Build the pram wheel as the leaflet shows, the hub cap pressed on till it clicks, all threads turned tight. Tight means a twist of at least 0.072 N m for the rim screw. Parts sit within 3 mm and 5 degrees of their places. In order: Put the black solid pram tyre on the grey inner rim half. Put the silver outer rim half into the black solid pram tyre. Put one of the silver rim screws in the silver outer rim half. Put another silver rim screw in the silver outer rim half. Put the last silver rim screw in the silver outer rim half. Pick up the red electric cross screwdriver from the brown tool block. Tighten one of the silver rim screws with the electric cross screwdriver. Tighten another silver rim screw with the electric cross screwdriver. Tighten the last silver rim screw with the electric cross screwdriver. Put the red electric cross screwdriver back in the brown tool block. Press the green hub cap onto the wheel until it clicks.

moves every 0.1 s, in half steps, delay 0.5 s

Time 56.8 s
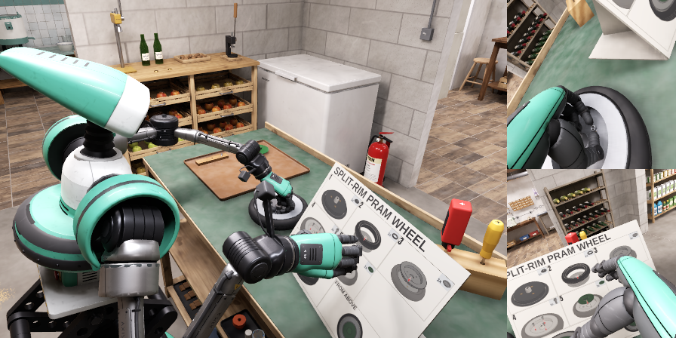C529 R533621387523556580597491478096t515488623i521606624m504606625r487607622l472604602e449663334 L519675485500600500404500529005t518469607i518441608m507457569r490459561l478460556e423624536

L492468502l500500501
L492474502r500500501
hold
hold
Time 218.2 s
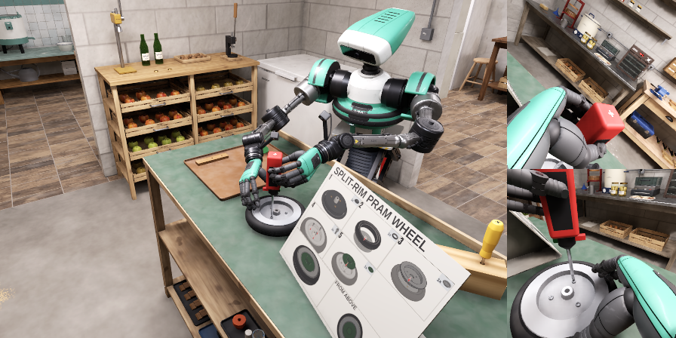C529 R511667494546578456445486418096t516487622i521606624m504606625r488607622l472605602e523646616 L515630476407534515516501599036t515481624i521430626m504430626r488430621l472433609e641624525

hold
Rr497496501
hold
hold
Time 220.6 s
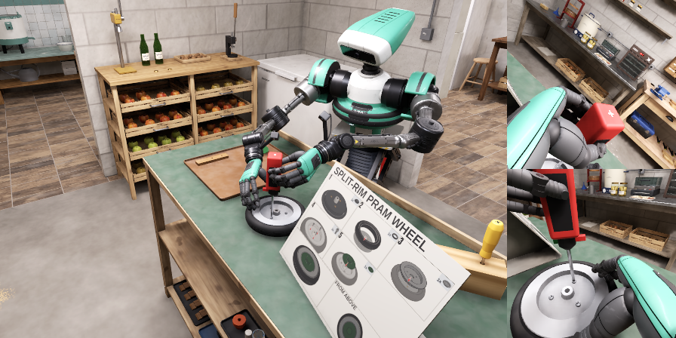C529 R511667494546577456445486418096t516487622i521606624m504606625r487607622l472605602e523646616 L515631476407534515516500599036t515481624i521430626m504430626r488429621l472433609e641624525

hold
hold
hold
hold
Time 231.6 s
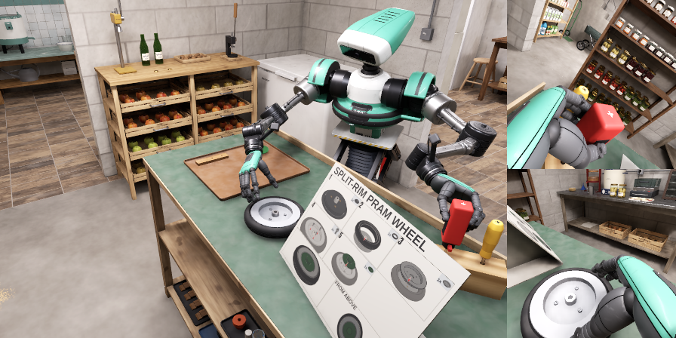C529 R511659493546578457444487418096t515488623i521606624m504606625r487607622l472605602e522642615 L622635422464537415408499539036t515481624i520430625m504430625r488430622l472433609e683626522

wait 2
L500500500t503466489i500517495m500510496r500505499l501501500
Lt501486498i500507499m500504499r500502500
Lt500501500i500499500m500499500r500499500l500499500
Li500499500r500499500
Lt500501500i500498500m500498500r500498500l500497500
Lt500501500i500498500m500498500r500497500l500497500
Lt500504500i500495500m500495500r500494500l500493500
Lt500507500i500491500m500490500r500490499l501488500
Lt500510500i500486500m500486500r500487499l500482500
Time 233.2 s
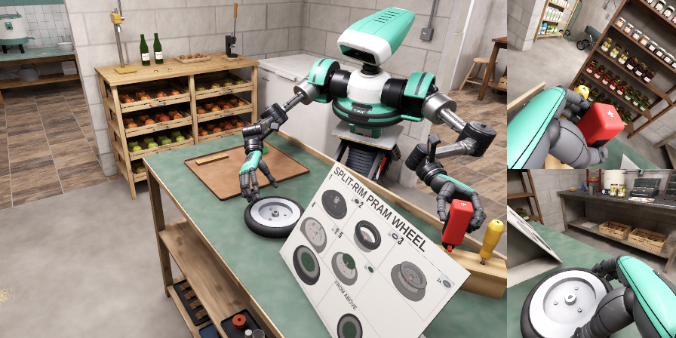C529 R511659493546578457444487418096t515488623i521606624m504606625r487607622l472605602e522642615 L622635422464537414408499539053t515489625i521421626m504420626r487420622l473421610e683626522

Lt500499500
hold
hold
hold
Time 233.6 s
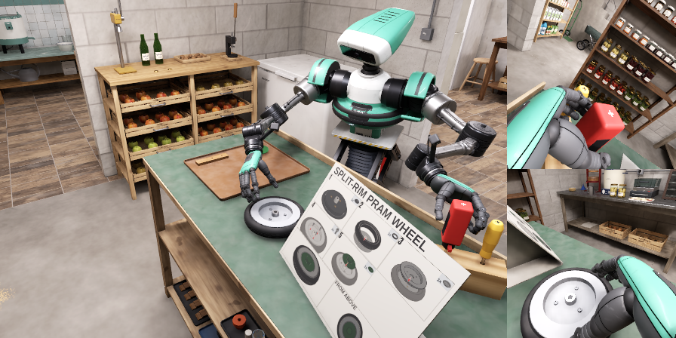C529 R511659493546578457444487418096t515488623i521606624m504606625r487607622l472605602e522642615 L622635422464537414408499539068t515495625i521412626m504412625r487411622l473413610e683626522

hold
Ri501500500r500493501l500499501
Ri502500500m501500500r500467498l502482507
Rm502500500r502439474l505451500
Ri502500500r502446453l507438474
Rr504472453l505458452
Rl503486463
Rr500499492l500502483
Rr500500498l500502495
R500490508500498500500t500505501i500492501m500495500r500500496l500500497 L506498514
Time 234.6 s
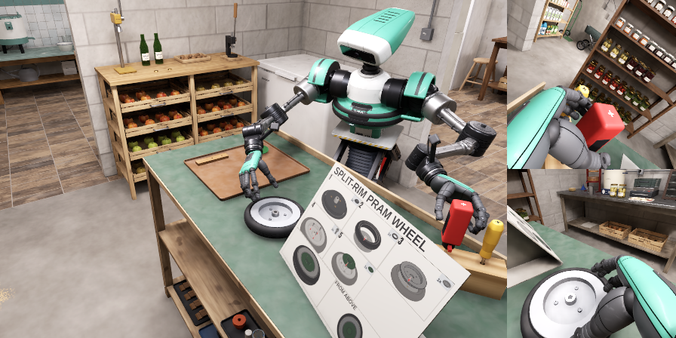C529 R511659493546578457444487418096t515488623i523606624m505606625r487554607l474566607e522642615 L622635422464537414408499539068t515495625i521412626m504412625r487411622l473413610e683626522

R500472524502496504500t500510501i500486501m500489500 L519494540
R499464552504492508500t500511501i500486500m500488500 L527488566
R497474586506486514500t500513500i500489500m500488500 L531484581
R496490608506482516500t500512500i500490500m500488500 L524484588502504494500e560484521
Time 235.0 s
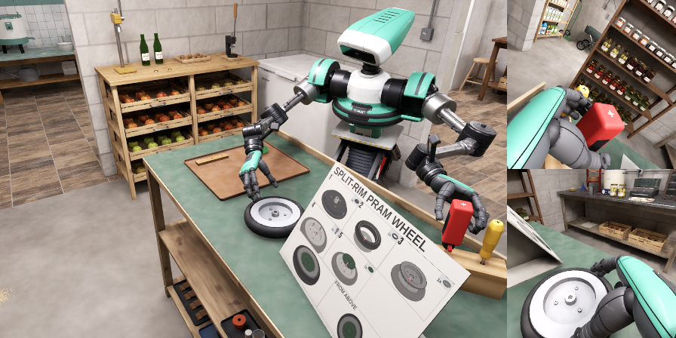C529 R511659493546578457444487418096t515488623i524605624m506606625r490540570l478539562e522642615 L622635422464537414408499539068t515495625i521412626m504412625r487411622l473413610e683626522

R496498616508482518500t500511500i500494500m500489500 L505484586504512488500
R498500618510480518500t500506500i500496500m500495500e464498601 L487482580506520480500
R498498618510480518500t500501500i500499500m501500500 L475482576506526476500
R498498618510480518500t500506500i500495500m500497500r500501499l501500499 L467480577506530474500
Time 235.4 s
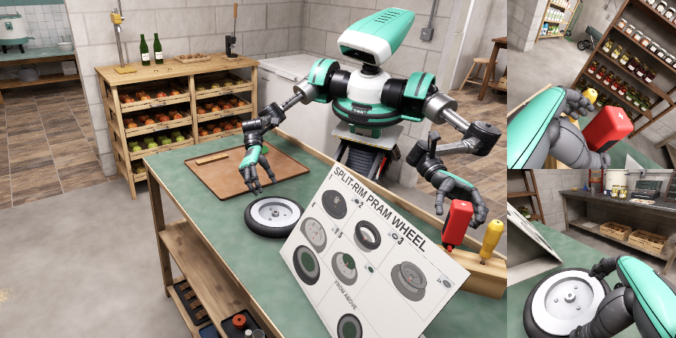C529 R511655500544580460448486416078t515499624i524590625m506594625r490540566l478539560e517643623 L626634431464537414408499539068t515495625i521412626m504412625r487411622l473413610e693626525

R498498618510480518500t500501500i500499500m500498500r500501500 L465480577508530474500
R498498618510480518500t500505500i500497500m500497500 L465478577508530474500
R500500616510480518500t500499500i500502500m500499500 L463480577508530472500
R500500616510480518500 L465480573506528474500
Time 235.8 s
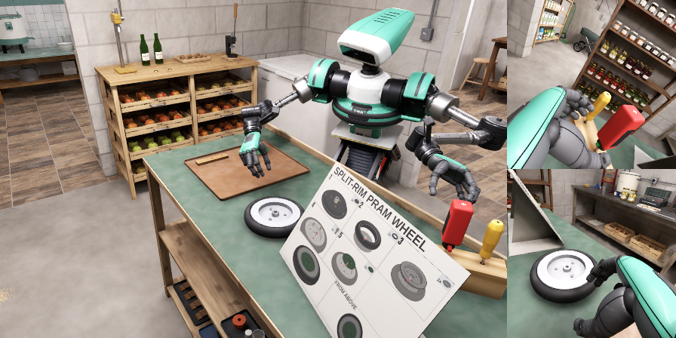C529 R510655524538588469461485409057t515511624i524582625m506583625r490540566l478539560e510644644 L626631449460543419412507547068t515495625i521412626m504412625r487411622l473413610e702622529

R498500618510480518500 L469482565506524478500
R498498618510480520500m500501500 L477488548504518484500e498488498
R498498618510480520500 L488494524502510492500
R502498614510478518500e542330601 L498498506
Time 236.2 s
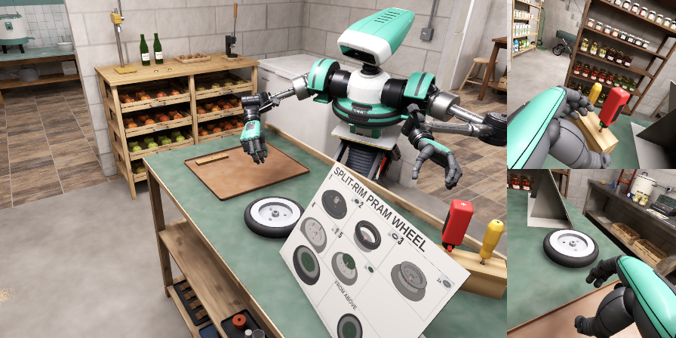C529 R509655548529593479474487404051t515514624i524579625m506581625r490541566l479539559e507639665 L619628465453555431426519565068t515495625i521412626m504412625r487411622l473413610e705620531

R502500612510480518500e561326581
R498498612508482518500e577360567
R496498614508482516500e585400563
R496504604508484514500
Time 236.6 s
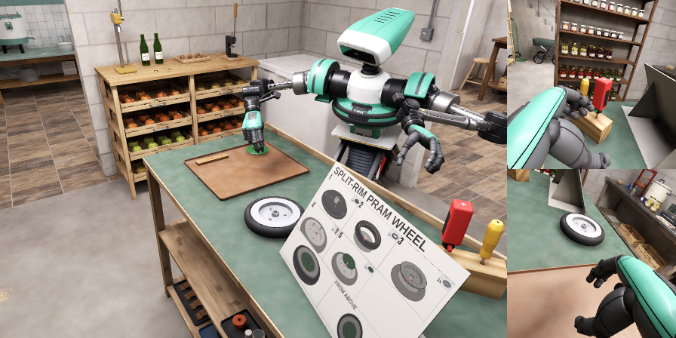C529 R508655573518598488489490401053t515513624i524581625m506581625r490541566l479539559e510620688 L613625477452564440440526576068t515495625i521412626m504412625r487411622l473413610e704618530

R495518574506490510500
R497526540504494506500
R498518514
hold
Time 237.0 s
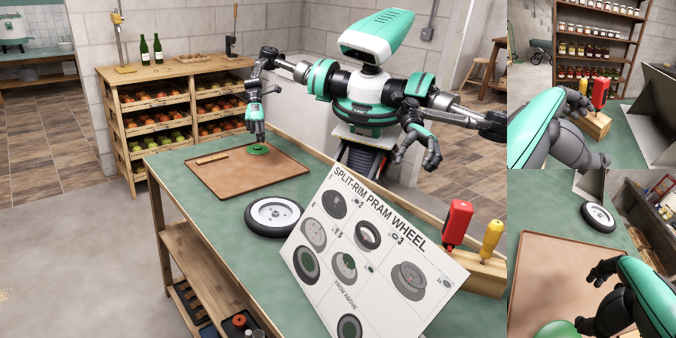C529 R508655596506600496503496400054t515513624i524581625m506582625r490541566l479539559e525591704 L613625477451564441441526576068t515495625i521412626m504412625r487411622l473413610e704618530

hold
hold
R496520496
R494542490
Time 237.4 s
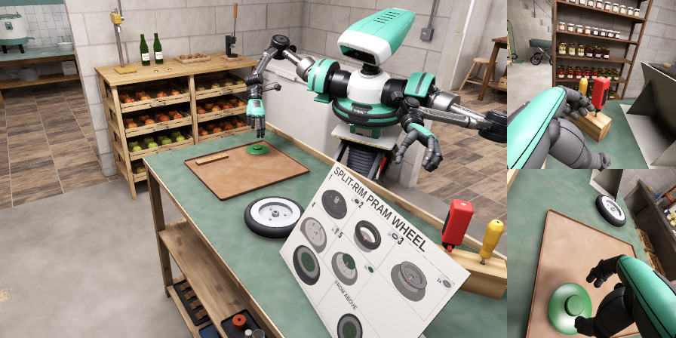C529 R507659609500600499510499401054t515513624i524581625m506582625r490541566l479539559e532587708 L613625477451564440441526576068t515495625i521412626m504412625r487411622l473413610e704618530

R492550488
R494544490
R496536494
R498528498
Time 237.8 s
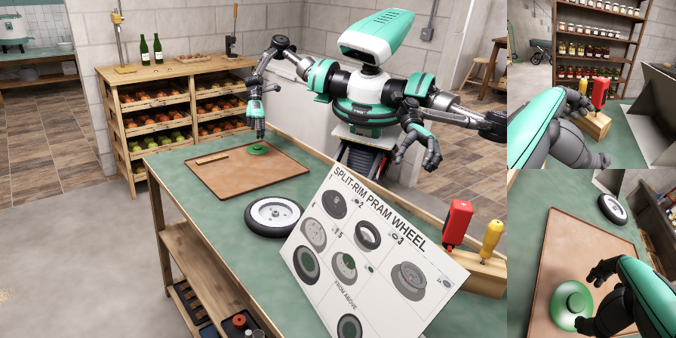C529 R507659609500600500510500401054t515513624i524581625m506582625r490541566l479539559e531587708 L613625477451564440441526576068t515495625i521412626m504412625r487411622l473413610e704618530

R500524500
R500522500
R500514500
hold
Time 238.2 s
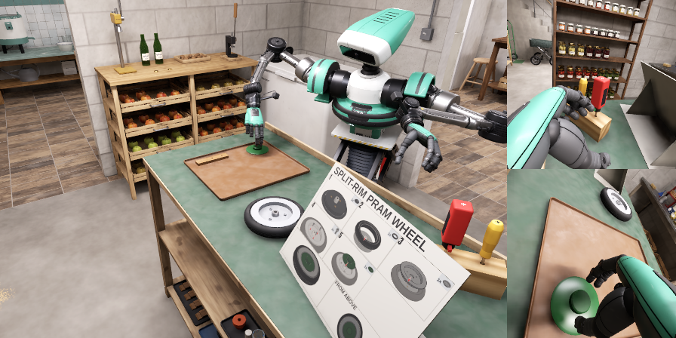C529 R505669607500600500510500401054t515513624i524581625m506582625r490541566l479539559e526591705 L613625477451564441441526576068t515495625i521412626m504412625r487411622l473413610e704618530

hold
hold
Rt500505500i500495500m500495500
R500502502
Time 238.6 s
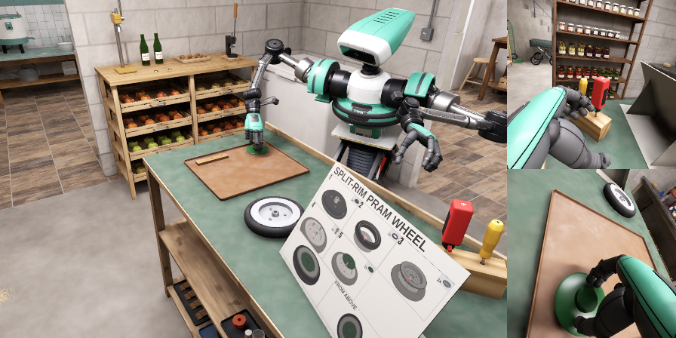C529 R505673607500600500510500401054t515512624i524581625m506581625r490541566l479539559e525592704 L613625477451564440441526576068t515495625i521412626m504412625r487411622l473413610e704618530

Ri500495500
R500502500t500505500i500495500m500495500
Rt500505500i500495500m500495500
Ri500495500m500495500
Rt500505500i500494500m500495500
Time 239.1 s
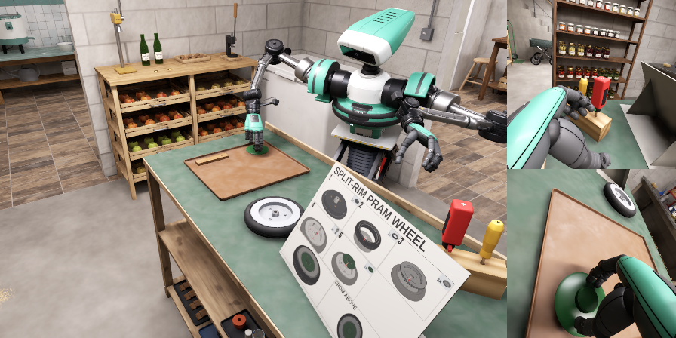C529 R505673607500600500510500401050t515513624i524579625m506579625r490541566l479539559e525592704 L613625477451564440441526576068t515495625i521412626m504412625r487411622l473413610e704618530

Rt500505500i500494500m500495500
Rt500505500i499494500m500495500
Rt500506500i499493500m500501500
Rt500506500i499493500
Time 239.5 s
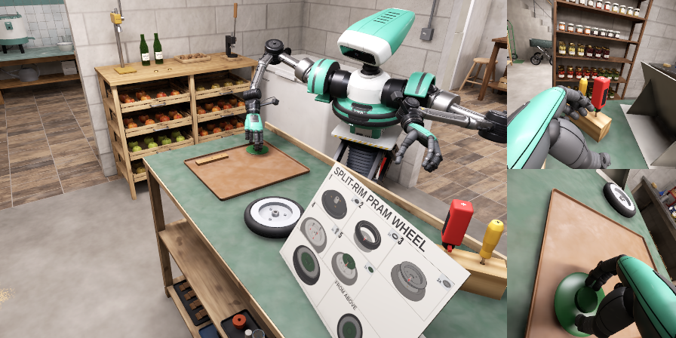C529 R505673607500600500510500401043t515516625i524575626m506573625r490541566l479539559e525592704 L613625477451564440441526576068t515495625i521412626m504412625r487411622l473413610e704618530

Rt500507499i500492499
Rt500505499i500494498m500498499
Rt501511498i499492498m500494499r500500498l500500499
R500500502t502518496i498489497m500492498r500500497l500500497
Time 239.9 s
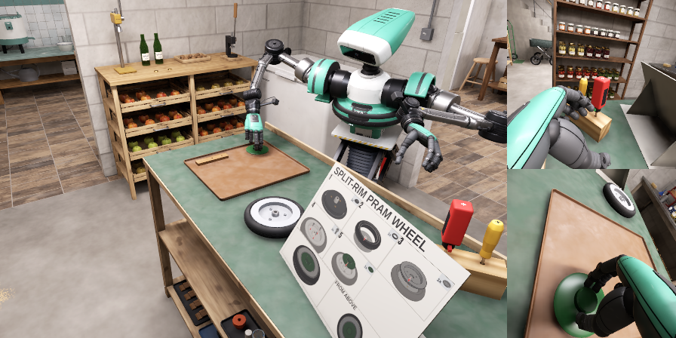C529 R505673607500600499510499401037t515519625i524571626m506571626r490541566l479539559e525592704 L613625477451564440441526576068t515495625i521412626m504412625r487411622l473413610e704618530

R502482502t502520495i498488497m500492498r500500497
R502458502r500500497l501500497
R502436502i498488497r500500497
R502430500r500500497l501501498
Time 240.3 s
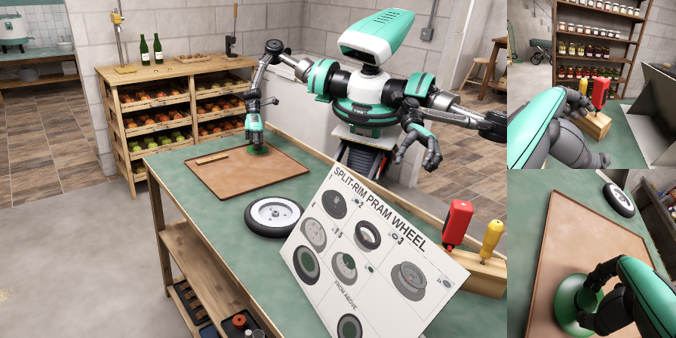C529 R505673607500600499510499400034t515520625i525569626m506570625r490541566l479539559e525592704 L613625477451564440441526576068t515495625i521412626m504412625r487411622l473413610e704618530

R500438500r500500497l500500498
R500454500
R500474500m500492497r500501497l500500498
R500490500
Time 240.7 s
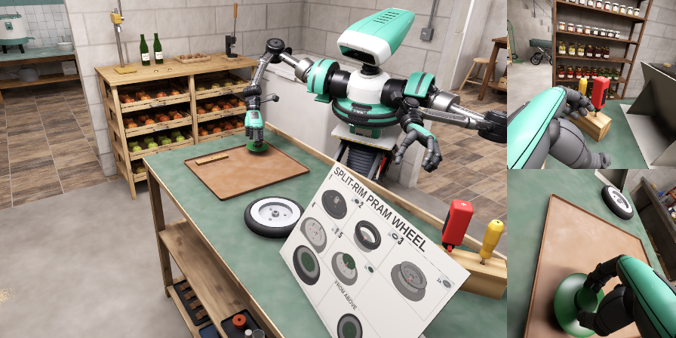C529 R505666607500600500510500401033t515522624i524569626m506570625r490540562l479539555e527590706 L613625477451564440441526576068t515495625i521412626m504412625r487411622l473413610e704618530

hold
Rr499501499l500501499
hold
hold
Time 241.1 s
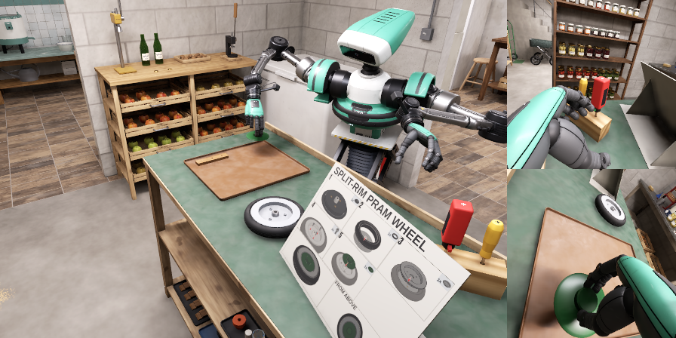C529 R505656607500600500510500401033t515522624i524569626m506570625r490540559l479539553e530589707 L613625477451564440441526576068t515495625i521412626m504412625r487411622l473413610e704618530

R500500500t503519496r500501499l500501499
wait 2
R500500500 B501504500
B505515500
B510531500
R506498492 B515543500
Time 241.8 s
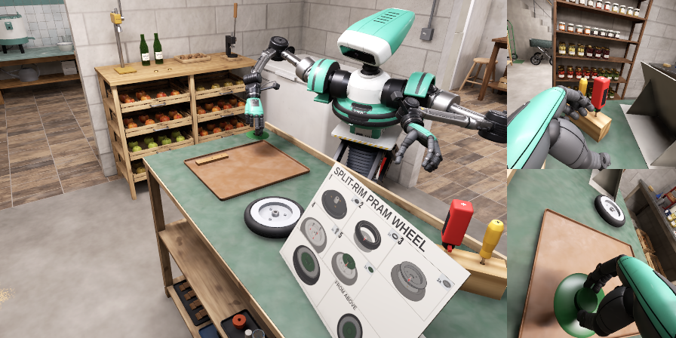C529 R505656607500600500510500401033t515521624i524569626m506569625r490542556l478541551e530589707 L613625477451564440441526576068t515495625i521412626m504412625r487411622l473413610e704618530

B517550501
B516549501
B513541500
B509526500
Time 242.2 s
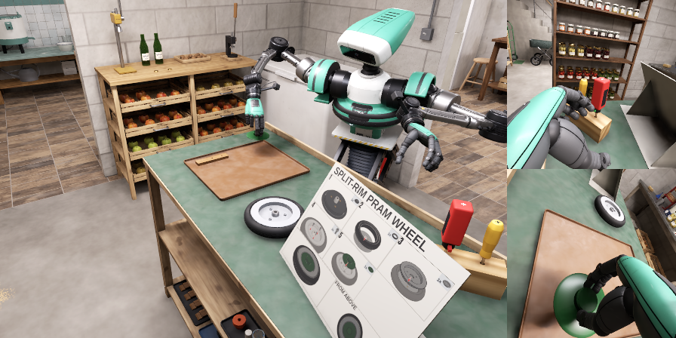C529 R507657605500600499510499401033t515521624i524569626m506569625r490543556l478541551e533589702 L615624475452564440441527576068t515495625i521412626m504412625r487411622l473413610e708618525

hold
hold
hold
hold
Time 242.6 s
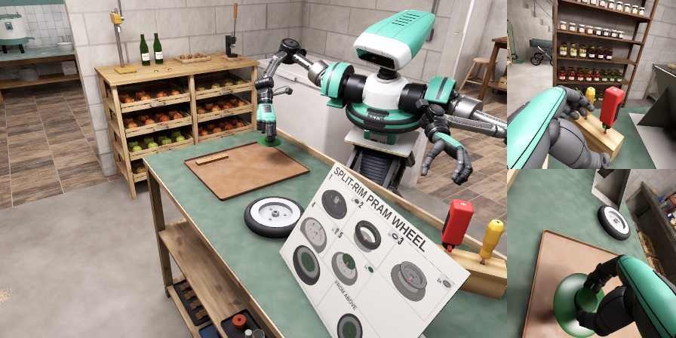C529 R521656586500600500510500401033t515521624i524569626m506569625r490543556l478541551e545589686 L629626456451564441441526576068t515495625i521412626m504412625r487411622l473413610e720618509

hold
hold
hold
hold
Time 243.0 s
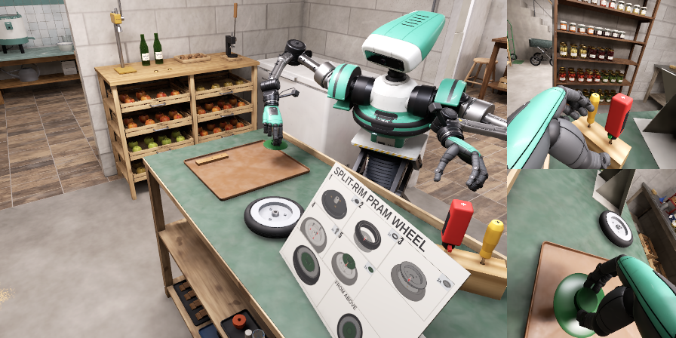C529 R522656584500600500510500401033t515521624i524569626m506569625r490543556l478541551e547589684 L630625454452564440441526576068t515495625i521412626m504412625r487411622l473413610e722618507

R493498470500504500500
R487498434500506500500
R482498408500508500500
R478498400500510500500
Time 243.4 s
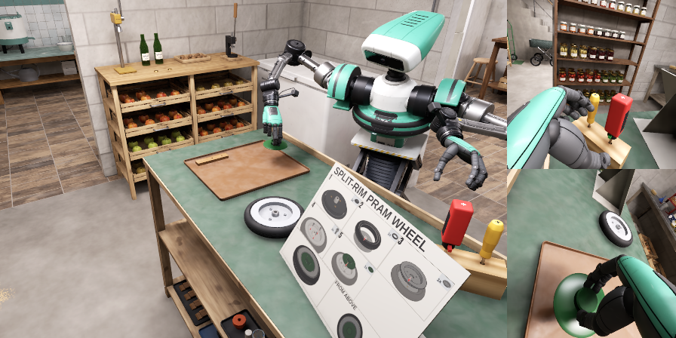C529 R523656583500600500510500401033t515521624i524569626m506569625r490543556l478541551e547589683 L631625453451564440441526576068t515495625i521412626m504412625r487411622l473413610e722618507

R476498406498512500500
R477498416498514500500e449674413
R479496416498512500500
R482496402498510500500
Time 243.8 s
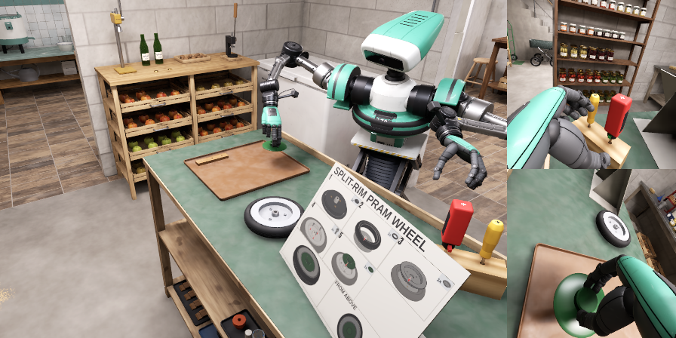C529 R521656575500600500508500400033t516521624i524569626m506569625r490543556l478541551e537595677 L631625454452564440441526576068t515495625i521412626m504412625r487411622l473413610e722618507

R486498392500512500500
R490498384500512502500
R494496384500512502500
R498496384500512502500t501519496r500501500
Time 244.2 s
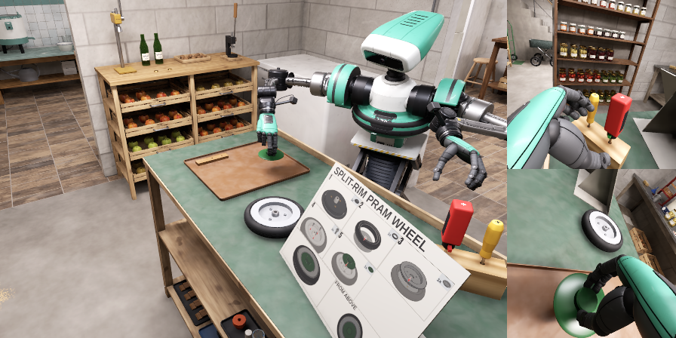C529 R516656556501600500500500400033t516521624i524569626m506569625r490543556l478541551e526627659 L631625454452564440441526576068t515495625i521412626m504412625r487411622l473413610e722618507

R502496386500514502500
R508496384498514502500
R512496384498512502500
R514496386498512502500
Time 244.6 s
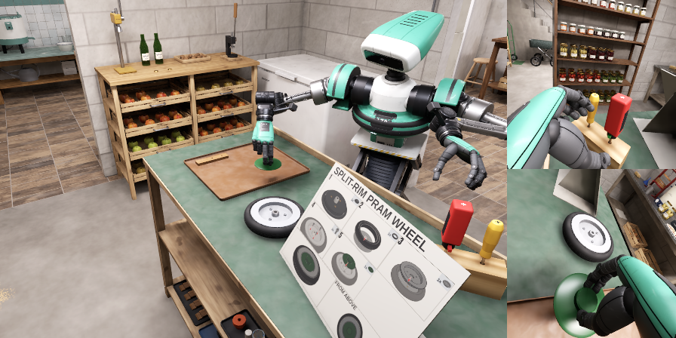C529 R513656534501600500492500400033t516521624i524569626m506569625r490543556l478541551e524639633 L631625453452564440441526576068t515495625i521412626m504412625r487411622l473413610e722618507

R514496386498512502500
R516496390498512502500
R516502402498512502500
R511518436
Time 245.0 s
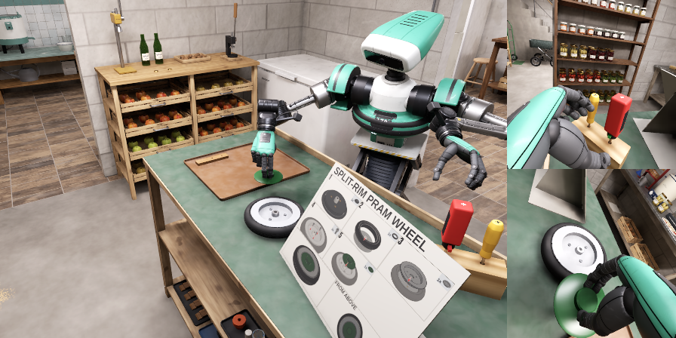C529 R514655511501600501483501402033t515521625i524569626m506569625r490543556l478541551e528638609 L631625453452564440441526576068t515495625i521412626m504412625r487411622l473413610e722618507

R503530468
R498522492
hold
R498498500
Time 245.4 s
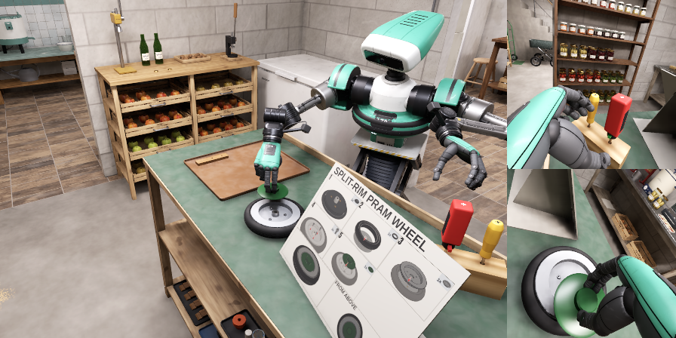C529 R517655488501600501475501403033t515521625i524569626m506569625r490543556l478541551e537632589 L631625453452564440441526576068t515495625i521412626m504412625r487411622l473413610e722618507

hold
hold
hold
hold
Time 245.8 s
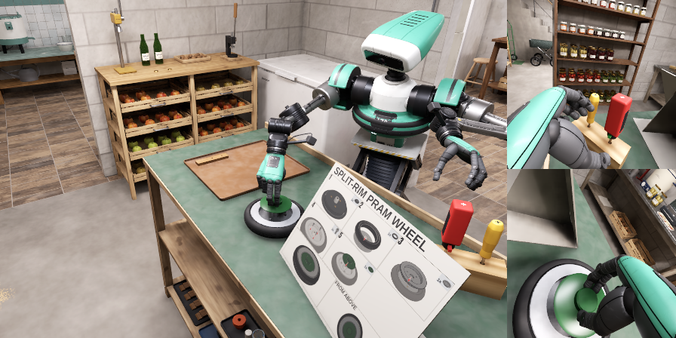C529 R518660482501600500472500404033t515521625i524569626m506569625r490543556l478541551e540632586 L631625453452564440441526576068t515495625i521412626m504412625r487411622l473413610e722618507

hold
R502498500
hold
hold
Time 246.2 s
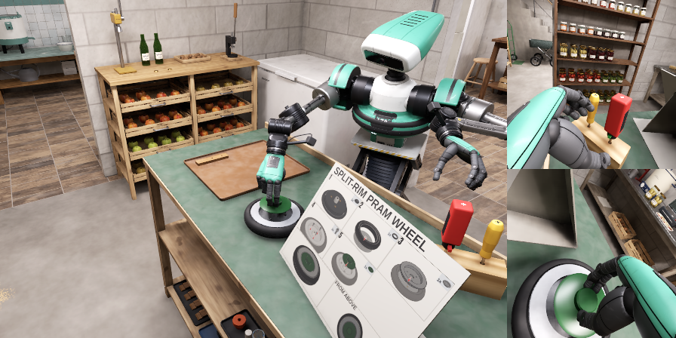C529 R518659482500600500472500404033t515521625i524569626m506569625r490543556l478541551e540632586 L631625453452564440441526576068t515495625i521412626m504412625r487411622l473413610e722618507

hold
R500512498
R500526496500500498500
R500530496
R500524498
R500518502t503519495
R500516502
R498512500
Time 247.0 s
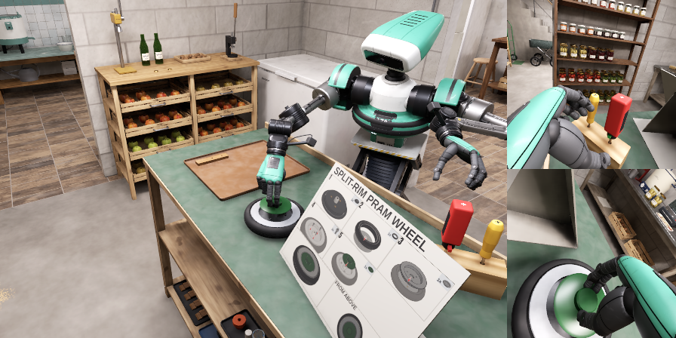C529 R518662481501600500473500404033t515521625i524569626m506569625r490543556l478541551e540633585 L631625453452564440441526576068t515495625i521412626m504412625r487411622l473413610e722618507

R500514500
R500520500
R500524500
hold
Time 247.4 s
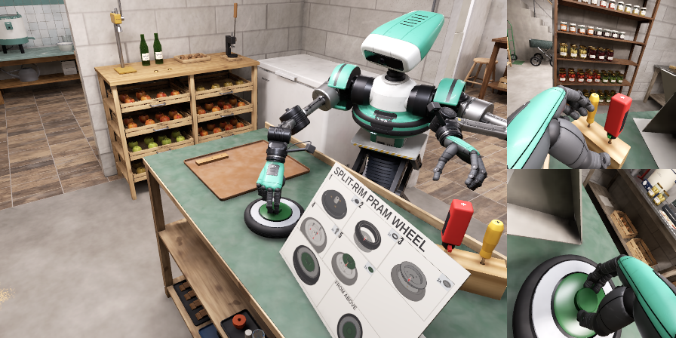C529 R518666481501600500473500404033t515521624i524569626m506569625r490543556l478541551e541635586 L631625453452564440441526576068t515495625i521412626m504412625r487411622l473413610e722618507

hold
hold
R500514502
R500508502
